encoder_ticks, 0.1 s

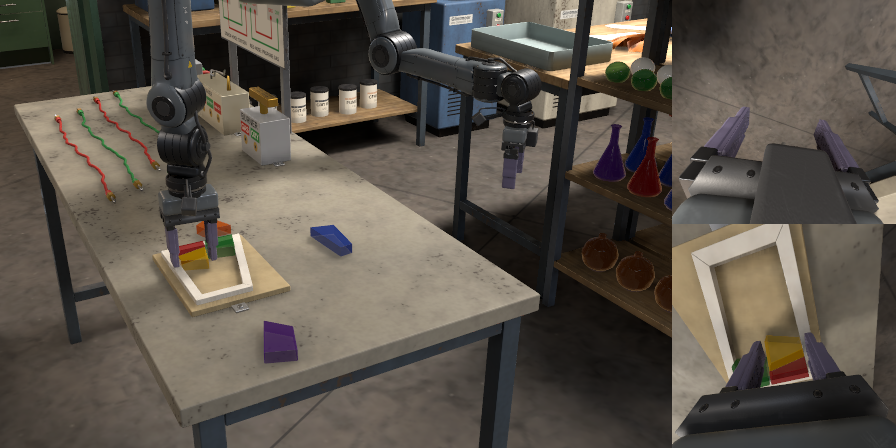R joints -5 105 -85 110 1 -5 -42, 46 -587 38, 0 -1 -100, -72 -69 1, 57. L joints 18 -7 -21 73 1 -92 21, 506 59 11, 0 0 -100, 0 -100 0, 94. Torso joints 567. Base. Camera 727 -1632 674, -33 84 -43, 93 36 -1
1987,3247,1081,3294,2054,1994,1567,57,2250,1968,1809,2875,2062,1005,2285,94,567,0,0,2048

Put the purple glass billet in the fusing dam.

1987,3254,1081,3301,2055,1995,1567,57,2250,1968,1809,2874,2062,1005,2285,94,568,0,0,2048
